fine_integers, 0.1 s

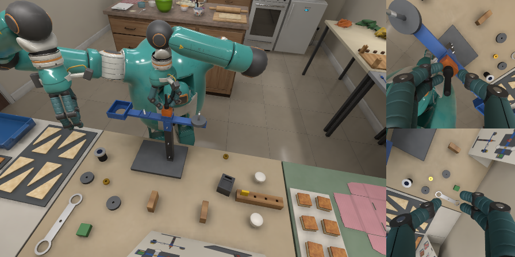R 335 -351 428, 21 0 -98, 98 0 21, 30, tips 0 -24 145, 12 23 146, -12 23 147. L 271 -87 365, 1 -1 -100, 23 -97 1, 23, tips 0 20 146, 12 -20 146, -12 -19 146. Base. Camera 796 -199 805, -63 27 -73, 35 93 4
33512,-35145,42834,21053,21114,2252,2988,0,-2383,14515,1151,2305,14644,-1152,2324,14680,27108,-8665,36461,31139,3640,74,2312,0,2045,14566,1152,-2023,14645,-1151,-1932,14649,0,0,0

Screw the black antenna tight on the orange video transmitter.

33508,-35143,42842,21052,21113,2252,3008,0,-2353,14508,1151,2316,14639,-1152,2253,14672,27056,-8579,36361,29840,9648,92,2299,0,2116,14560,1152,-1932,14611,-1151,-1988,14659,-1,5,-1
